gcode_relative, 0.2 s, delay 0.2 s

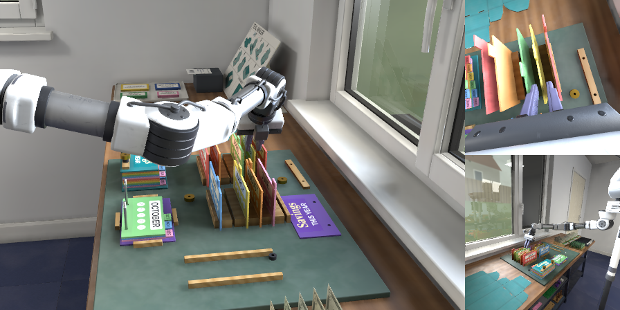R 825 341 114, -1 50 -86, 100 0 -1, 18. Base. Camera 540 -859 627, 17 90 -40, 98 -18 2

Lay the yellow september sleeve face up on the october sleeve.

G91 G1 X-0.2 Y0.3 Z-4.0 A0.1 B-0.2 C-0.2 S17.7
